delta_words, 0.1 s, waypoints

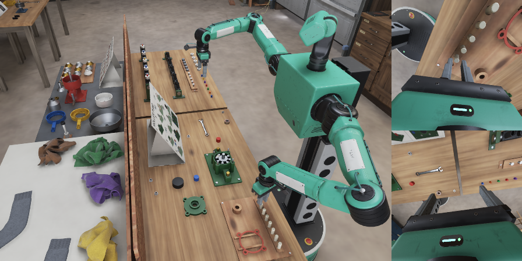R 42 789 1566, 0 100 0, -22 0 98, 110. L 294 1018 800, 0 100 0, -83 0 -56, 22. Base. Camera 1083, 0 62 78, 100 -1 0

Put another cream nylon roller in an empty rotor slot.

R right 0 tipaway 0 L down 7 tipaway 0 B500499500
